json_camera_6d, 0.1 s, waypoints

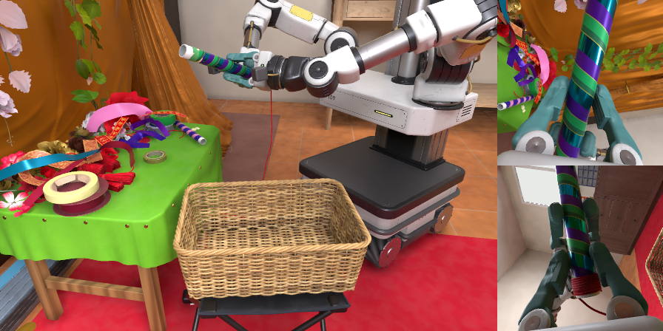R -6 -214 833, -1 26 -97, -35 90 25, 21. L -35 -211 781, -92 -20 35, 18 -98 -7, 23. Camera 847, -1 -89 -46
{"right": {"position": [-0.006, -0.214, 0.833], "rotation": [-0.936, -0.342, -0.083, -0.352, 0.903, 0.247], "gripper": 0.021}, "left": {"position": [-0.035, -0.211, 0.781], "rotation": [-0.355, 0.000, -0.935, 0.183, -0.981, -0.069], "gripper": 0.023}}

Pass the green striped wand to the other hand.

{"right": {"position": [-0.007, -0.214, 0.833], "rotation": [-0.935, -0.343, -0.086, -0.354, 0.900, 0.254], "gripper": 0.050}, "left": {"position": [-0.036, -0.210, 0.781], "rotation": [-0.362, -0.001, -0.932, 0.186, -0.980, -0.072], "gripper": 0.010}}
